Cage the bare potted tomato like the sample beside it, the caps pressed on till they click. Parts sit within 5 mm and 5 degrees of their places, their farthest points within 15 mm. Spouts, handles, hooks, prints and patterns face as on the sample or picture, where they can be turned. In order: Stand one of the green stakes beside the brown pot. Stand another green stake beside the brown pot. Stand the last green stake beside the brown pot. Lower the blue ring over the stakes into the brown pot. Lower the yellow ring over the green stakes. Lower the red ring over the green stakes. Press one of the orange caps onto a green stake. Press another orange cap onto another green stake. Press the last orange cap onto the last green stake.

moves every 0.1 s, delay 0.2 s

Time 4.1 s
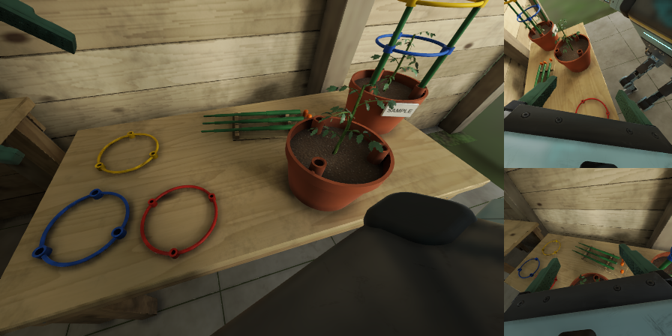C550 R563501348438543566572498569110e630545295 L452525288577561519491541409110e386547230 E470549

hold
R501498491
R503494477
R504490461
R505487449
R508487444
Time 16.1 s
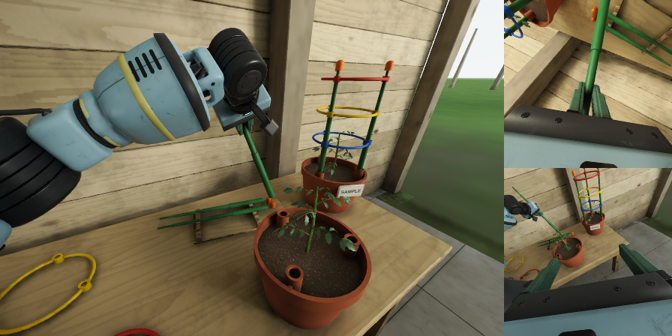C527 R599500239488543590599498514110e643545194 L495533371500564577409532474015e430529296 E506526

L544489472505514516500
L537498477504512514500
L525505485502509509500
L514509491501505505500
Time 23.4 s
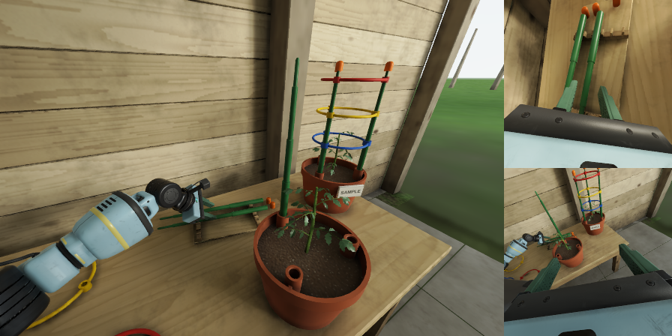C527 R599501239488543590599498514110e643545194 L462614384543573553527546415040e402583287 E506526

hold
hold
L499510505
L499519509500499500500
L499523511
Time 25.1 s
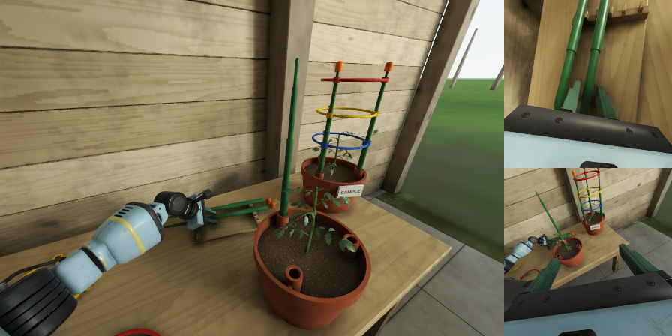C527 R599501239488543590599498514110e643545194 L461628391543573553527545415021e411586289 E506526

hold
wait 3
L500488500e495492502
L502474500501501501500
L505460499504503502500
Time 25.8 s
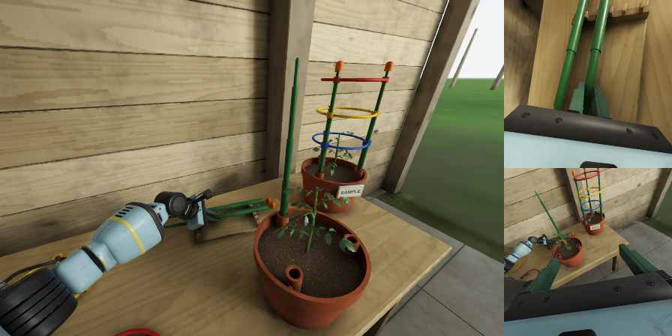C527 R599501239488543590599498514110e643545194 L461628391543573553527546415014e411586289 E506526

L510452498506504504500
L513444498509506506500
L517440497511508508500e495476506
L520439496513510509500e498474507
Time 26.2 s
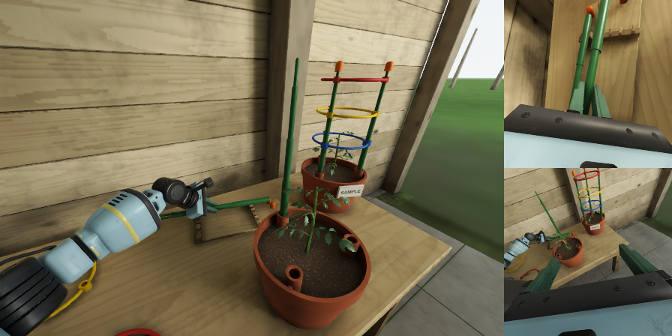C527 R599501239488543590599498514110e643545194 L463612390542572555522551417014e408580290 E506526

L522438495514511509500e502475507
L523439494514511510500e505475507
L524441494514511510500e507473507
L526440494515511510500
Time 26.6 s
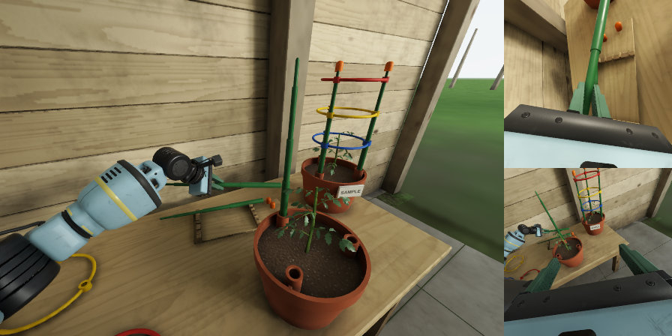C527 R599501239488543590599498514110e643545194 L472586389541566562503568426014e407570293 E506526

L526440493515511511500
L526441492515511511500
L526441492515512511500e514469504
L527442492515512510500e517467504
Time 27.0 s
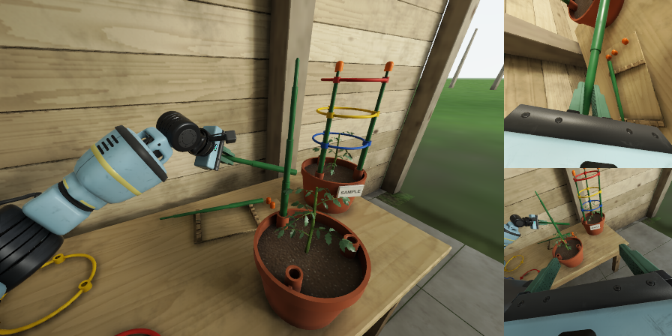C527 R599501239488543590599498514110e643545194 L483560386542559569480580444014e411558296 E506526

L527441491515511510500e519469502
L528441489515511510500e521467501
L529442488514511511500
L529444487514511510500
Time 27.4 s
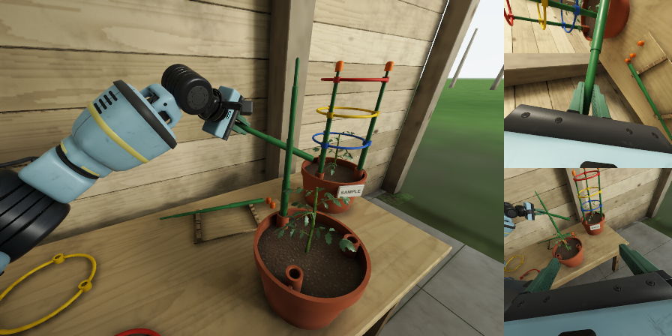C527 R599501239488543590599498514110e643545194 L494534382545550574458585468014e419544297 E506526

L530444486514511510500
L531446484513510510500
L533447481513510510500e530465489
L535451477512510510500e530466486
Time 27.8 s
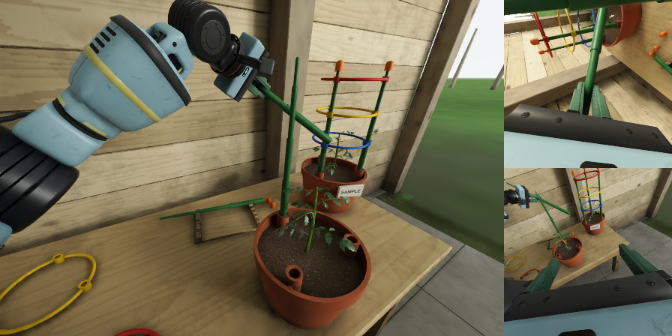C527 R599500239488543590599498514110e643545194 L507509376550542576441580495014e429530296 E506526

L537457473511510511500
L541472467511510514500
L544490462510510516500
L542514461508509519500
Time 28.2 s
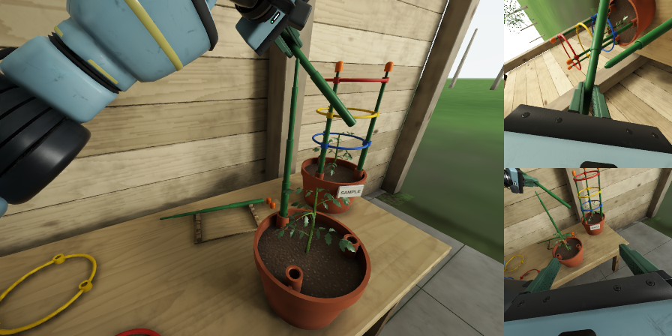C527 R599501239489543590599498514110e643545194 L523488366555538574429568518014e444516290 E506526

L536532463506508520500
L531544467505508520500e508506501
L527549471505507519500e508507502
L526552472505507519500e511509502
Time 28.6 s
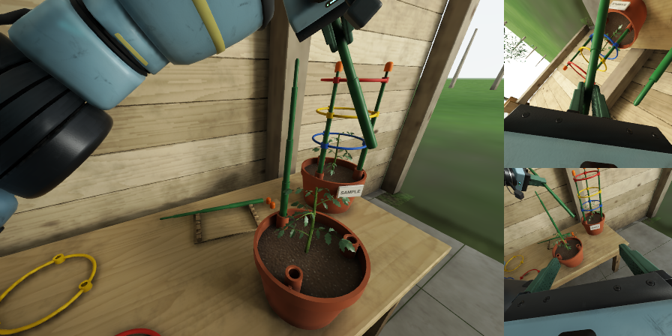C527 R599501239488543590599498514110e643545195 L540492350554544572417543536014e453513287 E506526

L525552473504507518500e513509501
L521547477504506515500
L517541481504505513500
L511531488502504509500
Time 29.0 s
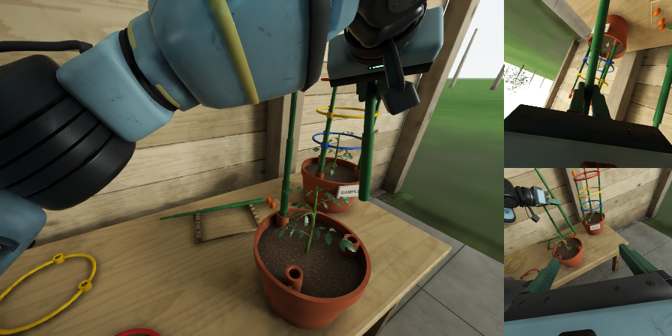C527 R599501239488543590599498514110e643545194 L552514338547553571413515547014e457516288 E506526

L507522493501502505500
L503512497
L501505499500501501500
L500502500
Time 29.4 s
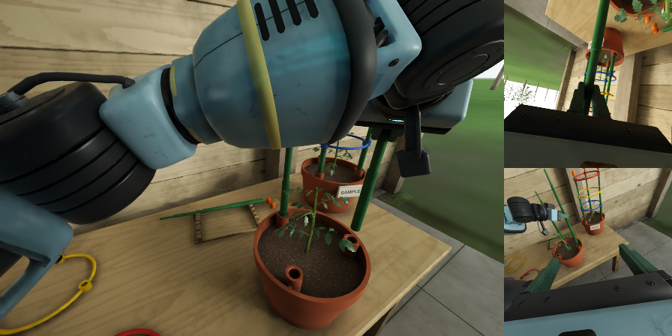C527 R599501239488543590599498514110e643545194 L558528332543557570415501552014e461520288 E506526

hold
hold
hold
L499504500
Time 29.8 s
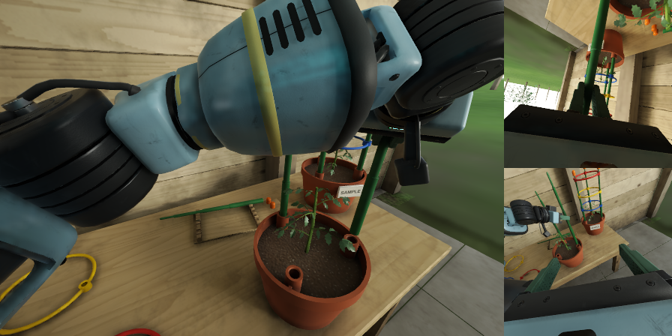C527 R599501239488543590599498514110e643545194 L558530332543557570415500553014e461521289 E506526

L499509500
L500513500
L500514500
L500516500e497505503
L500519499e497505503
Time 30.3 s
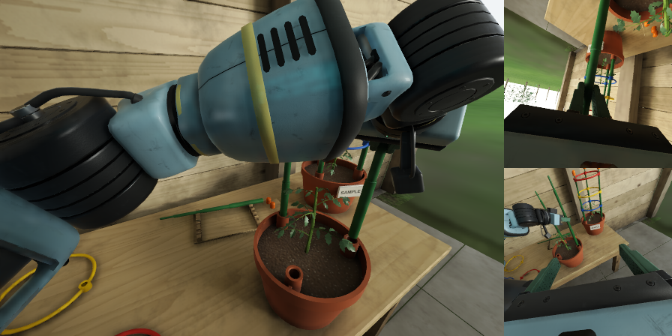C527 R599501239488543590599498514110e643545194 L558533332543557570415500553014e460523290 E506526

L500522500
L501529501
L501529502
L501526502498500501500
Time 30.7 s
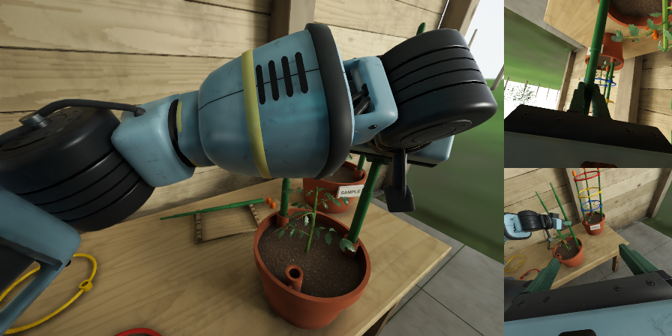C527 R599501239488542590599498514110e643545195 L558539332544556571415500553014e459525291 E506526

L501521502
L502519502497500502500
L502516502
L501517501
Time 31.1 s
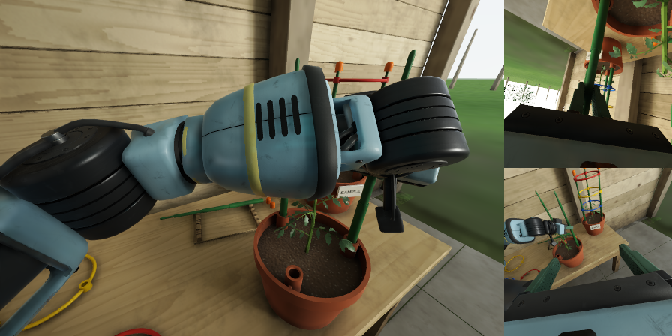C527 R599501239488543590599498514110e643545195 L558546332544556570415500553014e458529293 E506526

hold
hold
hold
L501512502498500502500
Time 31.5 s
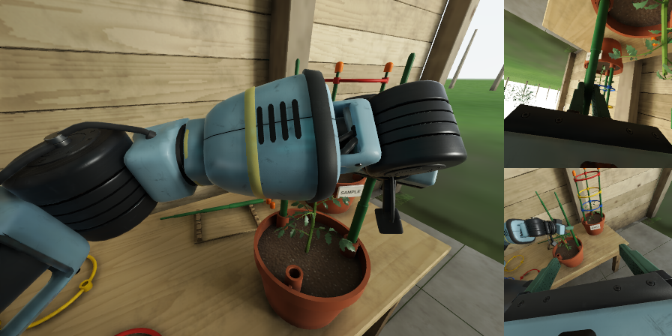C527 R599501239488542590599498514110e643545195 L558546332544556570415500553014e459529293 E506526

L501508502498500501500
L501504501499500501500
L501501501
L501499501
L500498500e500494498
Le499496499
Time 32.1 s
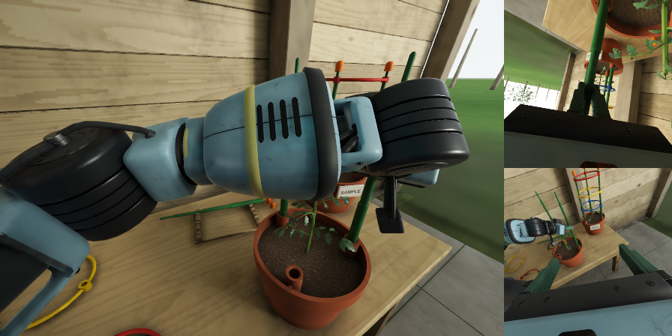C527 R599501239488543590599498514110e643545194 L558546332544556570415500553014e459529292 E506526

hold
hold
hold
L500498500500500500526
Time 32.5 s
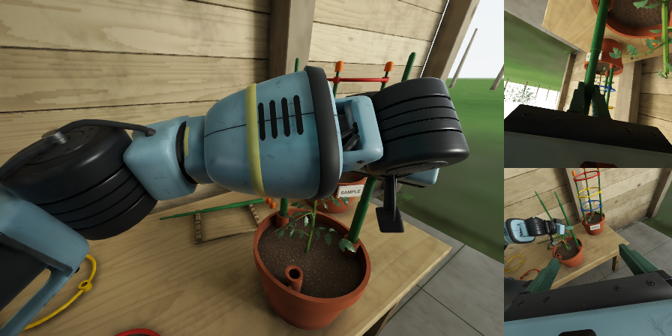C527 R599501239488543590599498514110e643545194 L558547332543557570415500553014e459529292 E506526

hold
hold
hold
hold
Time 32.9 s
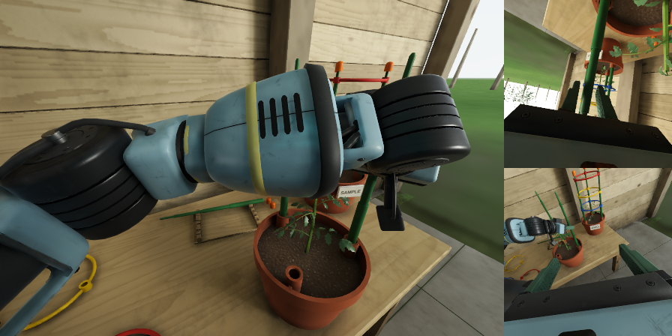C527 R599501239488543590599498514110e643545195 L558546332543557570415500553037e459529292 E506526

hold
L496497496
L489491489
L477487486
L464486486e466489504
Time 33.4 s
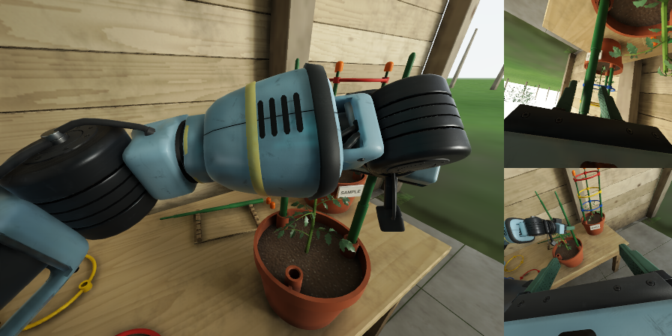C527 R599501239488543590599498514110e643545194 L558546331543557570415500553040e458528292 E506526

L451488491e455492505
L441490497500499500500e444498505
L437494503e440501502
L437498506e439504498
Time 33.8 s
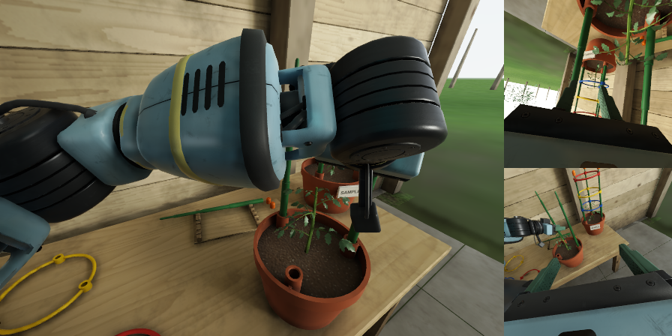C527 R599501239488543590599498514110e643545195 L543540326543556570415500553040e444524294 E506526

L437500508e439508494
L436501509e438513490
L436501509e439514485
L437501509e442514480
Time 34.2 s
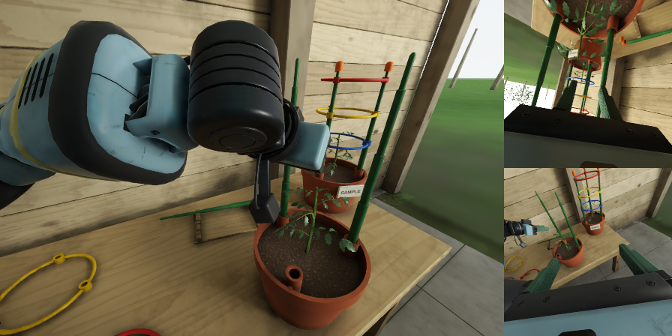C527 R599501239488543590599498514110e643545195 L516538328543556571415500552040e418526293 E506526

L437500508e445513475
L437500507e448515471
L437500506e451515467
L437500505500500501500e453516463
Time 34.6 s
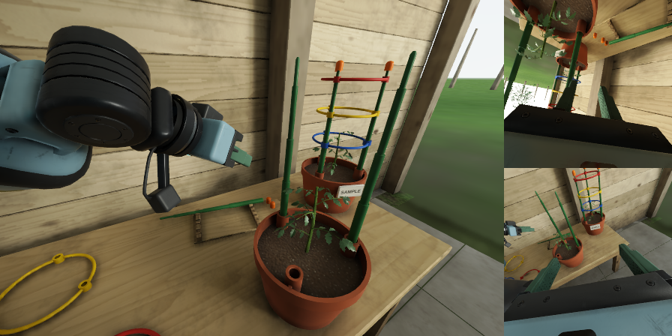C527 R599501239488543590599498514110e643545194 L488538331543556571415500552040e392532284 E506526

L437499504e458514460
L437500503
L437499503
L437500502
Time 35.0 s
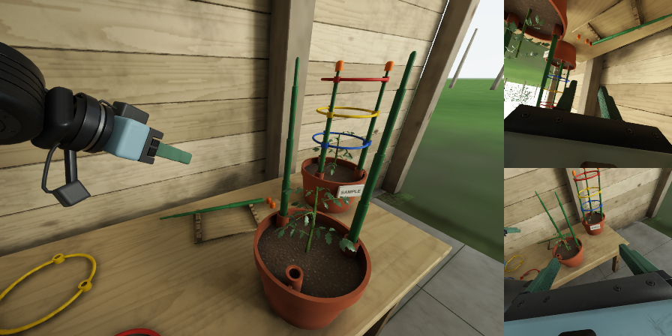C527 R599501239488543590599498514110e643545194 L460538333543556571415499552040e371539268 E506526

L437501502
L437500502
L437501501
L437501500
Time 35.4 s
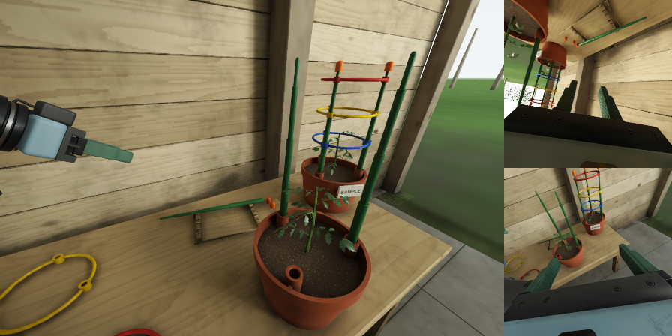C527 R599501239488543590599498514110e643545194 L432538334543556571415499552040e359545250 E506526

L437500500
L438500501
L445501502
L457501502
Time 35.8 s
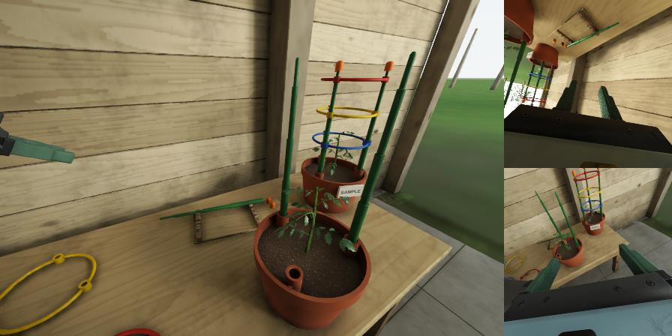C527 R599501239488543590599498514110e643545194 L404538333543556571415499552040e354549236 E506526

L474500501
L489501500
hold
L501500501
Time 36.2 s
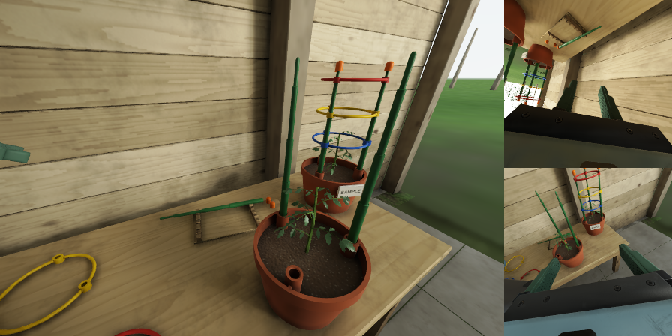C527 R599501239488543590599498514110e643545194 L386538334543556571415499553040e353549231 E506526

hold
B500499500
B502497500
B504495500
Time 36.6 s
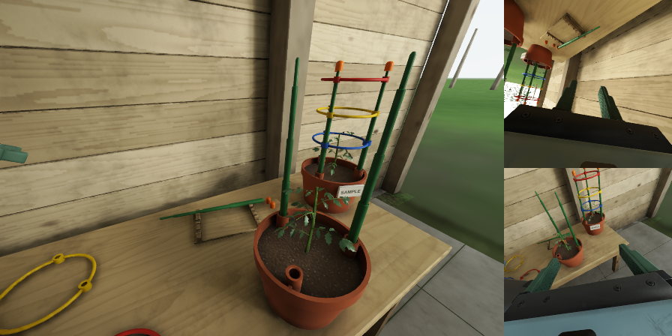C527 R599501239488543590599498514110e643545194 L385538334543556571415499552040e353549231 E506526

B506492500
B508488500
B509485500
B511483500
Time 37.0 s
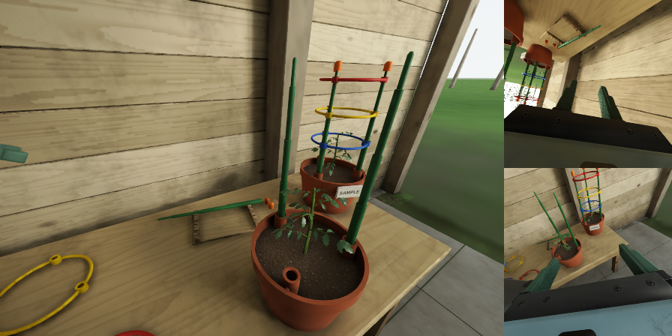C527 R599501239489543590599498514110e643545194 L385538334543556571415499552040e353549231 E506526

B513481500
B515478500
B517476500
B518473500
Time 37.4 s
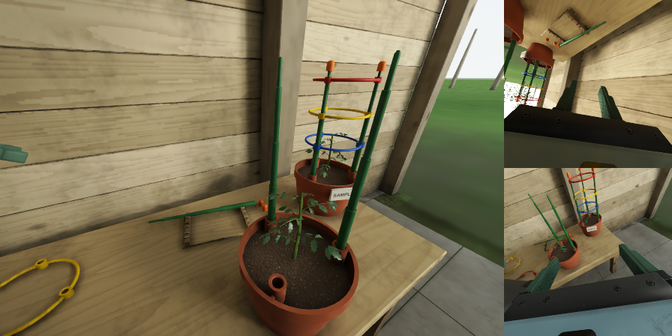C527 R599501239489543590599498514110e643545194 L385538334543556571415499552040e353549231 E506526

B519471500
B520469500
B522468500
B523466500
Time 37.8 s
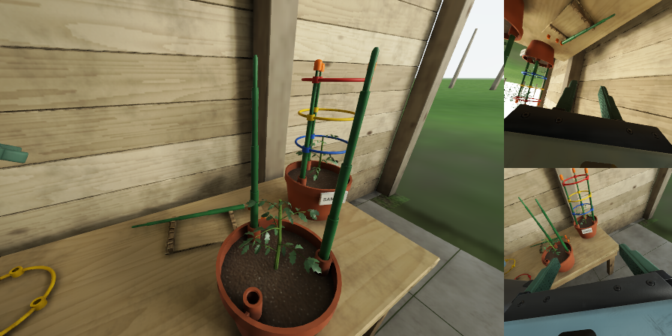C527 R599501239489543590599498514110e643545194 L385538334543556571415499552040e353549231 E506526

B524465499
B524463499
B525462500
B526462500
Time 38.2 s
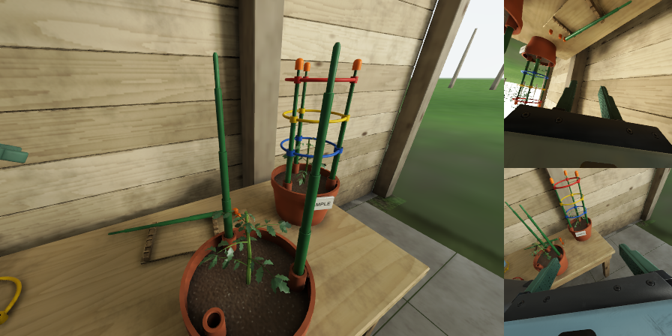C527 R599501239489543590599498514110e643545194 L385538334543556571415499552040e353549231 E506526

B527461500
B526461500
B526460500
B526460500
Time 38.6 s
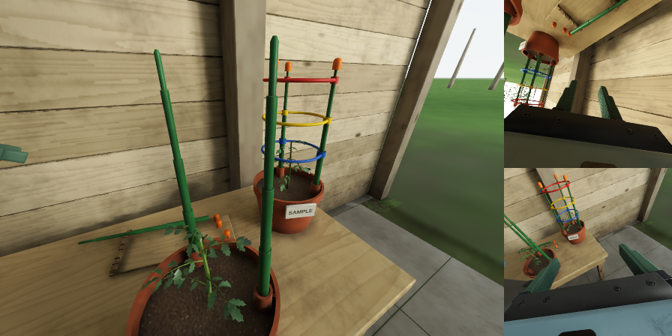C527 R599501239488543590599498514110e643545194 L385538334543556571415499552040e353549231 E506526

B527461500
B526462500
B525462500
B525463500
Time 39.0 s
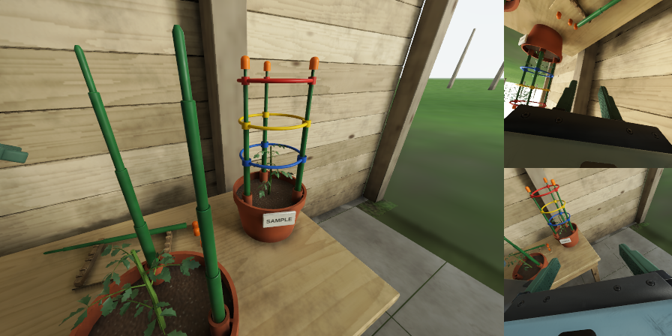C527 R599501239488543590599498514110e643545194 L385538334543556571415499552040e353549231 E506526

B524464500
B523465500
B522467500
B521469499
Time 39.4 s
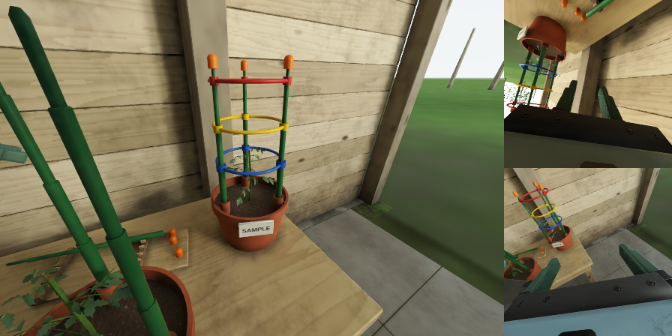C527 R599501239488543590599498514110e643545194 L385538334543556571415499552040e352549231 E506526

B520471499
B518473500
B517475500
B515477500
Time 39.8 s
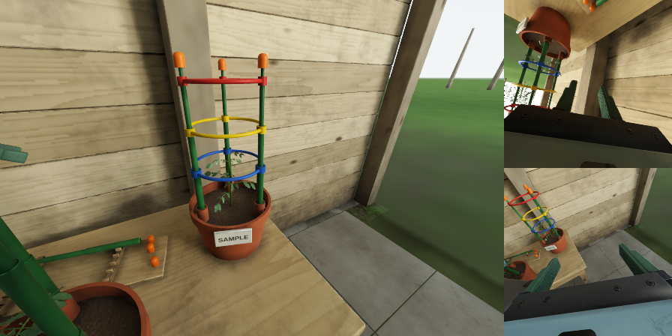C527 R599501239488543590599498514110e643545194 L385538334543556571415499552040e353549231 E506526

B513480500
B512483500
B510485500
B508488500
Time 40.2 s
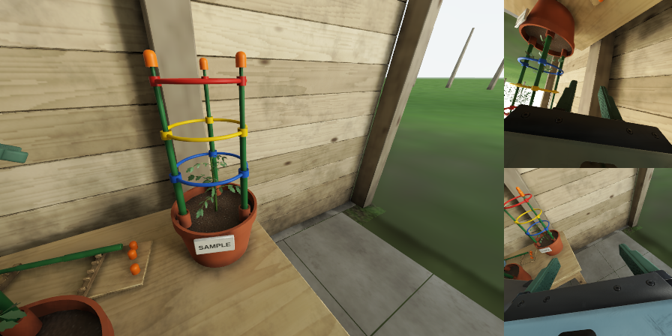C527 R599501239488543590599498514110e643545194 L385538334543556571415499552040e352549231 E506526

B506491500
L499500499 B505494500
B503496500
hold
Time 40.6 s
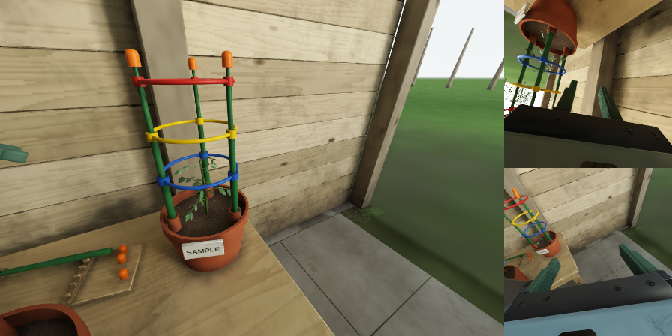C527 R599501239488543590599498514110e643545194 L385538334543556571415499552040e352549231 E506526

hold
hold
hold
hold
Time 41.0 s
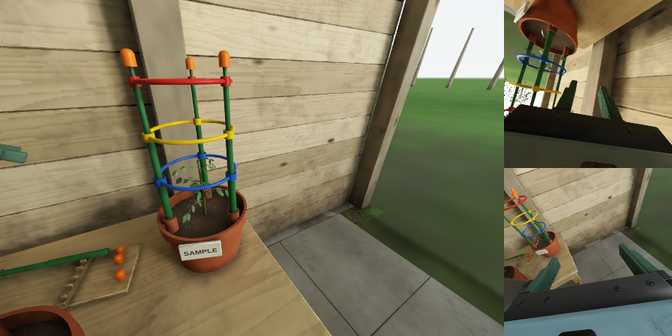C527 R599501239488543590599498514110e643545194 L385538334543556571415499552040e353549231 E506526

hold
hold
L493511500497501506500
L486524500494501513500
L480535501491502519500
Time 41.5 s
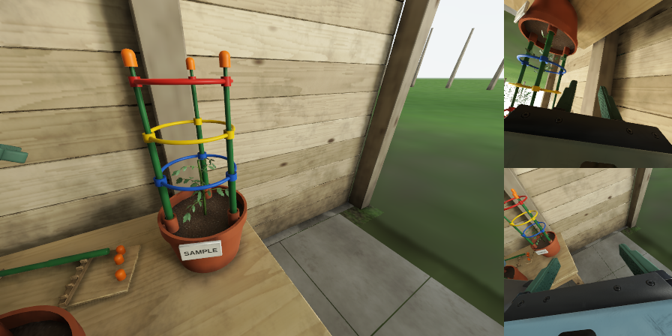C527 R599501239488543590599498514110e643545194 L385538334543556571415499552040e353549231 E506526

L476542501489502523500
L472547501487502526500
L469550500487503526500
L467552498488503525500
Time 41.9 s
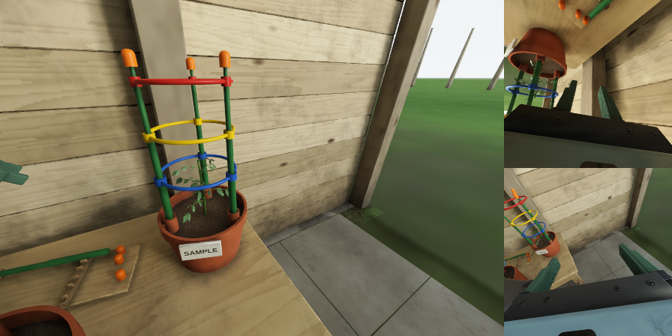C527 R599501239488543590599498514110e643545194 L377552334527574561418484556040e353550234 E506526

L466553496489503524500
L466552495489503524500
L465550493489503525500
L466544492489503525500
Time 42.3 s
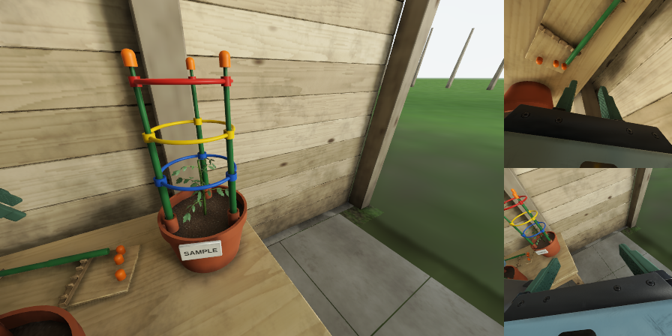C527 R599501239488543590599498514110e643545194 L363575333498589545431466564040e354551236 E506526

L468538490489504526500
L470533489488504526500
L472530490489504526500
L474530494490503523500
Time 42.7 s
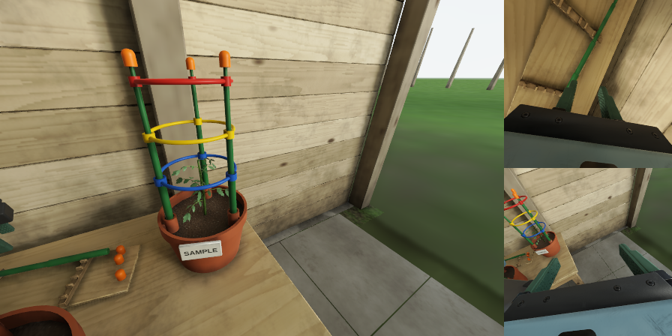C527 R599501239488543590599498514110e643545194 L348594330466589531449455574040e354554238 E506526

L477532497491503520500
L483528501495502513500e503505510
L491521505498501506500
L495511505
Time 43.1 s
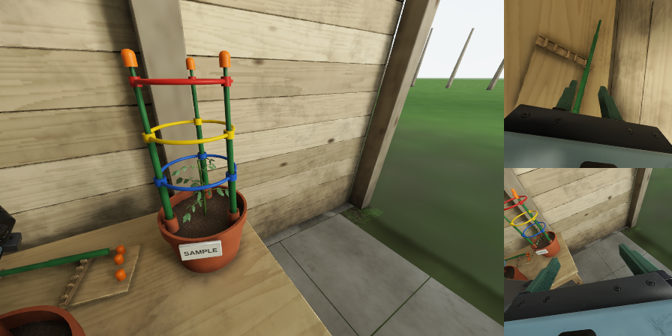C527 R599501239488543590599498514110e643545194 L336608327438576519469454583040e355558241 E506526

L498507502
L500502500500500500500
hold
hold
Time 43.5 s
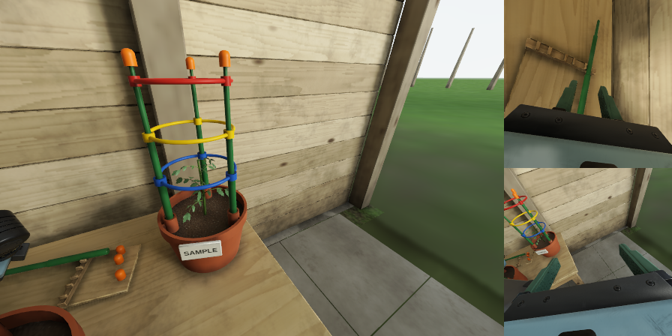C527 R599500239488543590599498514110e643545194 L334614328434573519473454584040e356559244 E506526

hold
L497509505
L495519510
L495523511
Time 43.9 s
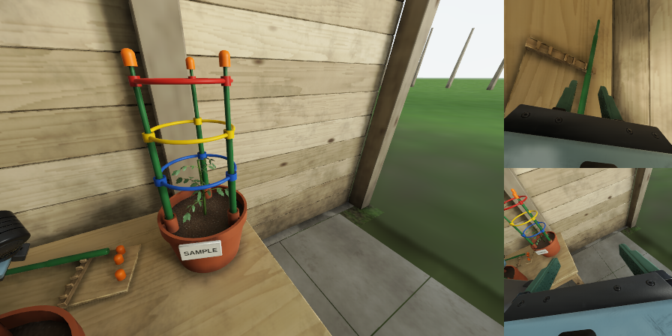C527 R599500239488543590599498514110e643545194 L334615328434573519473454584040e356559244 E506526

L495522510
L496518508
L497514506
L499508505500500500500
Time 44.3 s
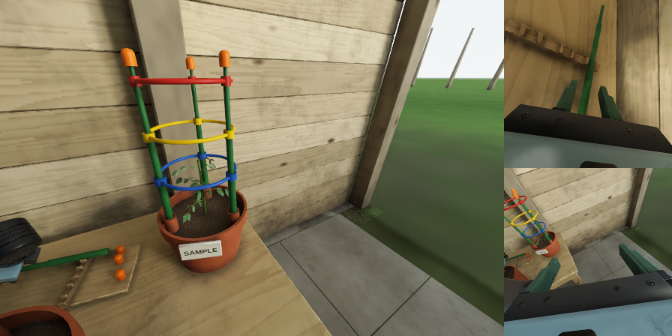C527 R599500239488543590599498514110e643545194 L331624333434573518473454584040e359562249 E506526

L499504502
hold
L500502501500500500500
L500502501500500500460
